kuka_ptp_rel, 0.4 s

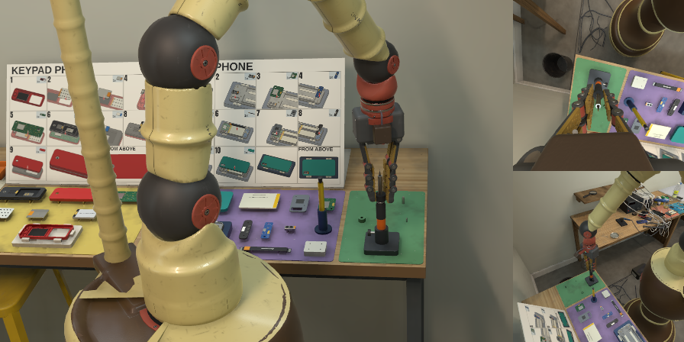R joints -17 10 32 102 0 36 132, 510 147 134, 0 0 -100, -91 42 0, 19. Torso joints 255. Camera -351 -1052 1021, 39 78 -49, 87 -49 -10

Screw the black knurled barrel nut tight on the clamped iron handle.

PTP_REL {A1 0.00, A2 -0.11, A3 0.17, A4 -0.01, A5 0.08, A6 -0.04, A7 27.79}
GRIP(29.9)
